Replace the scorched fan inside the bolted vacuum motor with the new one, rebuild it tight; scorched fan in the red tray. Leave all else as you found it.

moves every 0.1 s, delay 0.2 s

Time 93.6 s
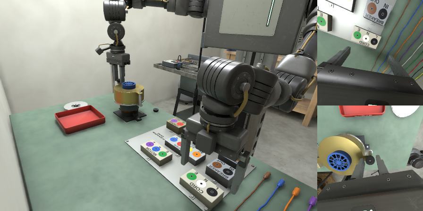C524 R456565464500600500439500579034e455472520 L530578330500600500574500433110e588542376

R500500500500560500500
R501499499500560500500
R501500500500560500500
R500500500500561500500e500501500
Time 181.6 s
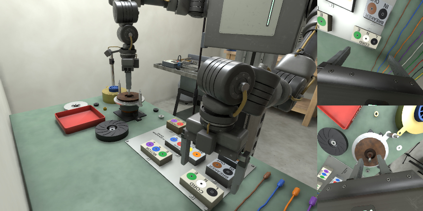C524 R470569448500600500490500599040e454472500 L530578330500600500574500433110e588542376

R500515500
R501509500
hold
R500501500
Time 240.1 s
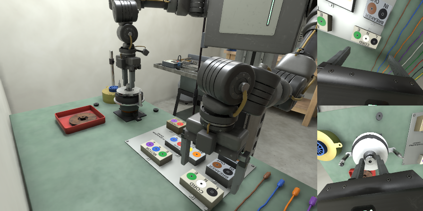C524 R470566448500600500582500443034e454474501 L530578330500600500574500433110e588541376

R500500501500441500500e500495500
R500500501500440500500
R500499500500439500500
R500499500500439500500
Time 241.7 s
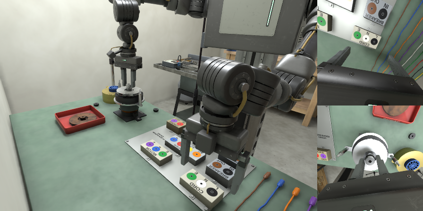C524 R470566448500600500403500525034e455468499 L530578330500600500574500433110e588542376

R500499500500439500500
R500500501500439500500e501495499
R501500500500440500500e500500501
R501499500500441500500
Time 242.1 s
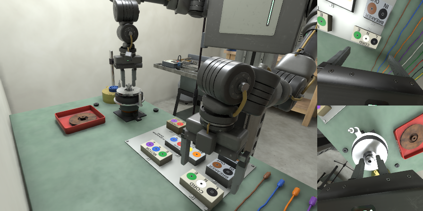C524 R470566448500600500419500442034e455466499 L530578330500600500574500433110e588541376

R500500500500446500500
R500500500500455500500
R500500500500473500500
R500499500500489500500
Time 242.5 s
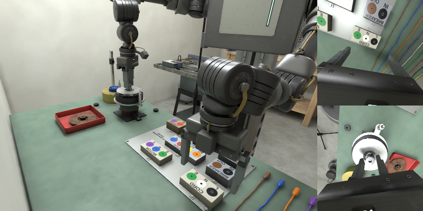C524 R470566448500600500482500402034e455466499 L530578330500600500574500433110e588542376

hold
hold
R500500500500501500466
hold
hold
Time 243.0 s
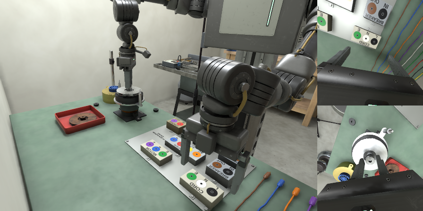C524 R470565448500600500492500400034e455466499 L530578330500600500574500433110e588542376

hold
R501500500500503500500
R501500500500518500500
R501500500500535500500
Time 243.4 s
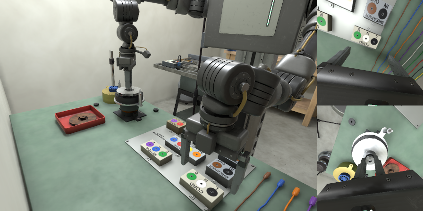C524 R470566448500600500490500401023e455466499 L530578330500600500574500433110e588542376

R501500500500549500500
R501500500500557500500
R501500500500560500500e499503502
R500500499500560500500
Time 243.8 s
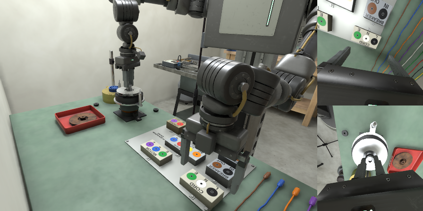C524 R470566448500600500431500427023e455468500 L529578330500600500574500433110e588542376

R500500499500560500500
R500500499500561500500e499503502
R500500499500561500500
R500500499500560500500
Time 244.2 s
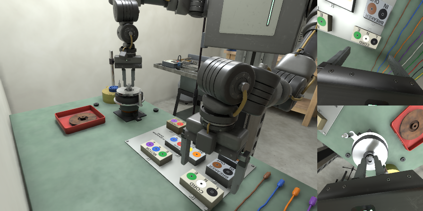C524 R470566448500600500400500507023e454470500 L530578330500600500574500433110e588541376

R500500499499560500500e500504502
R499500499499559500500
R499500499500560500500
R499500500499560500500e500502502
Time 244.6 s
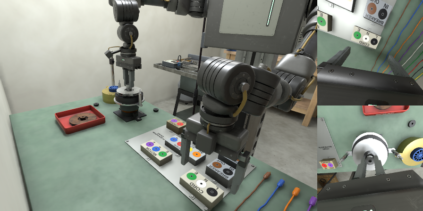C524 R470566448500600500441500581023e454471500 L530578330500600500574500433110e588542376

R499500500499560500500
R499500500500560500500
R499500500500561500500
R499500500500560500500e500501501
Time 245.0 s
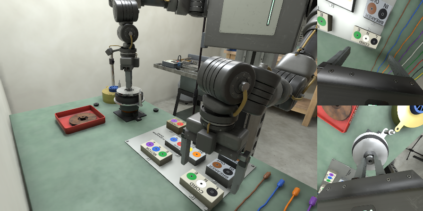C524 R470566448500600500525500597023e454473501 L530578330500600500574500433110e588541376

R499500500500561500500e501494497
R499500500500560500500
R499500501500560500500e500499501
R499500501500560500500
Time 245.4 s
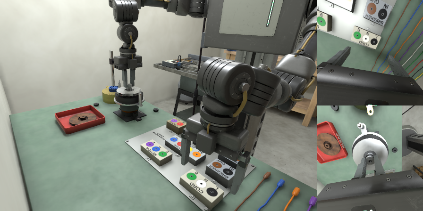C524 R470566448500600500590500543023e454473501 L530578330500600500574500433110e588542376

R500500501500560500500
R500500501500560500500e500502501
R500500501500555500500
R500500501500545500500
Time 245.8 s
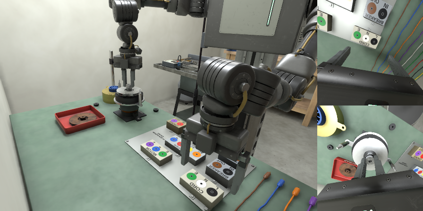C524 R470566448500600500590500457023e454474501 L529578330500600500574500433110e588541376

R500500501500527500500
R500500501500510500500
hold
hold
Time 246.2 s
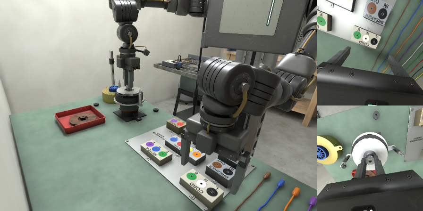C524 R470566448500600500565500424023e454474502 L530578330500600500574500433110e588541376

R501500500500500500511
hold
hold
hold
R500500500500497500500
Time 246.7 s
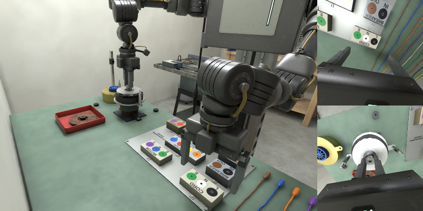C524 R470566448500600500564500423034e454475501 L529578330500600500574500433110e588541376

R500499500500481500500
R500499500500464500500
R500500500500451500500e500495499
R500500500500444500500
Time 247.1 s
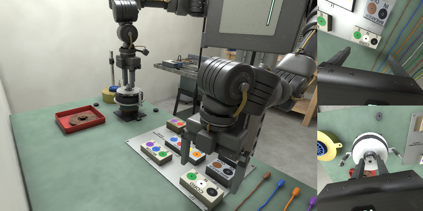C524 R470566448500600500582500443034e454474502 L530578330500600500574500433110e588541376

R500500500500440500500
R500499500500439500500e500494499
R500500500500439501500
R500500500500440501500
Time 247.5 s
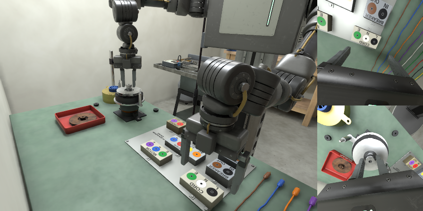C524 R470566448500600500597500524034e454472501 L529578330500600500574500433110e588541376

R501500500500440500500
R500499500500440500500e501494498
R500500500500440500500
R500500500500439500500
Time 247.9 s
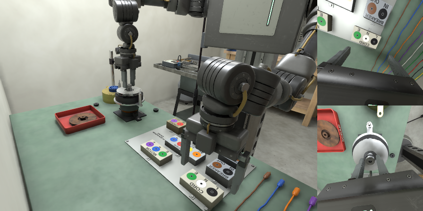C524 R470566448500600500544500590034e454471500 L530578330500600500574500433110e588542376

R500500500500440500500
R500499500500440500500e501494497
R500499500500440500500
R501500500500440500500
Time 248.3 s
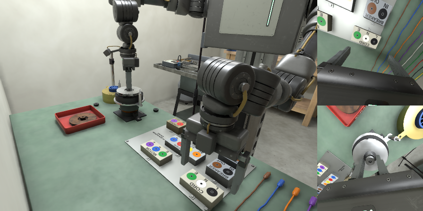C524 R470566448500600500458500591034e454469500 L530578330500600500574500433110e588542376

R501500500500439500500e500495499
R500500500500439500500
R500500500500440500500
R500500500500440500500e500495500
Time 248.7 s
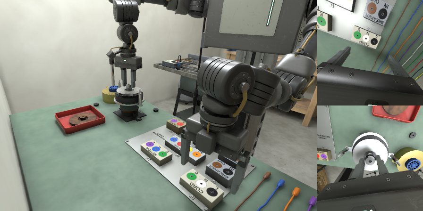C524 R470566448500600500403500526034e455467499 L529578330500600500574500433110e588541376

R500499500500440500500
R500500500500440500500e499502503
R500500500500440500500
R500500500500441500500
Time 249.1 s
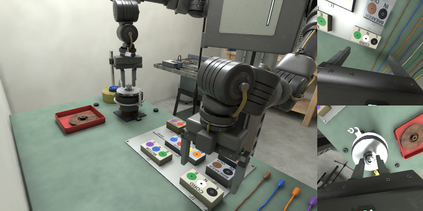C524 R470566448500600500418500442034e455466498 L530578330500600500574500433110e588541376

R500500500500445500500
R501500500500454500500
R501500500500473500500
R500500500500490500500
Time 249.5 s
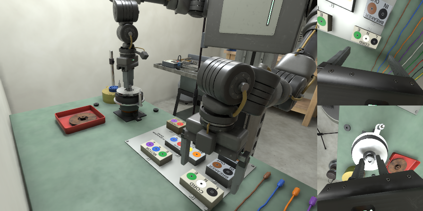C524 R470566448500600500483500401034e455466498 L530578330500600500574500433110e588541376

hold
hold
R501499500500500500466
hold
hold
